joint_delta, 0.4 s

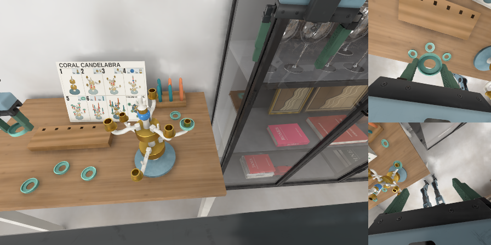R joints 138 46 -96 100 -64 104 -105, 430 -241 502, 0 -1 -100, -33 -94 1, 110. L joints 102 64 -91 77 -90 88 14, 506 494 260, -1 0 -100, 1 -100 0, 56. Torso joints 488. Base. Camera 130 -6 668, 65 -5 -75, -8 -100 0

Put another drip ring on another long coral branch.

L492448505514494498566494 B500500500
